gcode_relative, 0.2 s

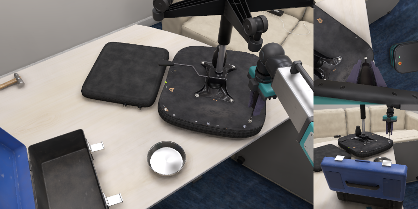R 683 -280 155, 0 0 -100, -95 31 0, 32. Camera 239 413 1070, 56 -33 -76, -54 -84 -3

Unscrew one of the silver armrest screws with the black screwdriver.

G91 G1 X-0.1 Y-0.1 Z0.0 A0.0 B0.0 C-19.1 S0.0
